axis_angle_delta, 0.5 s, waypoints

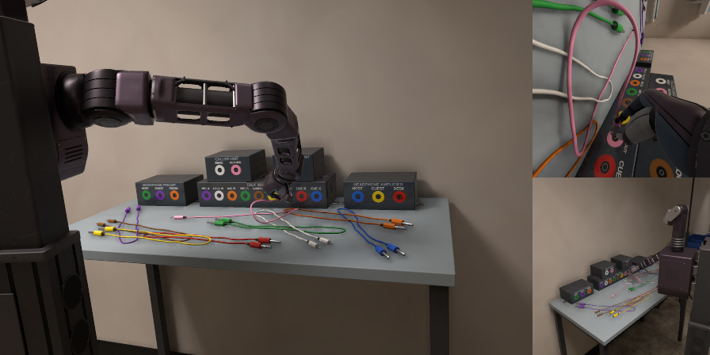R 509 -450 49, 71 -28 -64, 37 93 0, 0, tips 13 32 104, 13 50 105, 6 38 53, -9 36 47, -18 35 43. Base. Camera -775 -558 363, 98 11 -19, 10 -99 -8

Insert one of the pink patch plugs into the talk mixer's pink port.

position: 0.3 -0.2 -0.6; rotation: -0.78 -0.35 -0.52 0.2; thumb: 0.0 0.9 -0.2; index: 0.2 -1.0 -0.3; middle: 0.0 0.0 0.0; ring: 0.0 0.1 -0.1; little: 0.0 0.0 0.0
